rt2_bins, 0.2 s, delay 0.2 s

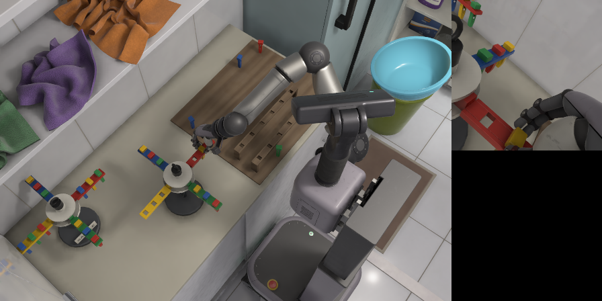R 451 85 973, -1 26 -97, 100 6 1, 19, tips 12 23 104, 20 54 105, 5 54 105, -8 37 47. Base. Camera -103 554 2282, 33 -34 -88, -77 -63 -4

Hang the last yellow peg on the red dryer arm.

0 128 128 132 128 128 128 162 128 126 128 128 131 128 128 131 128 128 128 130 128 128 128
